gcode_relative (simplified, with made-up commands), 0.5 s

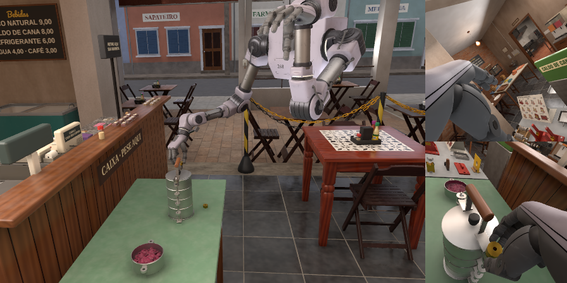R 448 -381 1024, 0 27 -96, 100 -2 -1, 25, tips 15 27 124, 22 67 125, 5 67 125, -12 41 59, -27 39 53. L 566 291 1588, 57 5 -82, -82 -2 -57, 96, tips 15 12 123, 26 -105 124, 5 -106 125, -16 -106 122, -40 -102 103. Base. Camera 1230 825 1601, -60 -73 -31, -77 64 -3

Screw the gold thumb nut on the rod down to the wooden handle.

T1 G91 G1 X0.4 Y-0.4 Z0.6 A0.3 B-0.2 C10.4 S25.8
T1 M100 (thumb) -0.3 -1.3 0.1
T1 M100 (middle) 0.0 1.5 0.1
T1 M100 (ring) 0.2 -0.3 5.7
T1 M100 (little) 0.2 -0.8 3.8
